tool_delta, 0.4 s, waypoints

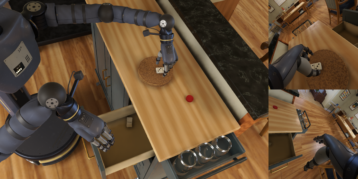R -78 755 291, 0 100 0, 92 0 -38, 96, tips 15 -12 123, 21 106 124, 4 106 125, -13 107 122, -28 104 102. L 193 920 692, -11 99 -2, -36 -2 93, 42, tips 15 -8 125, 15 -85 126, 7 -44 74, -10 -40 66, -21 -39 60. Camera 1897, 6 85 52, 100 -7 0

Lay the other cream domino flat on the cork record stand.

R500500500 L585466504494493486499t500499500i501501500m500500500r500500500l500500500
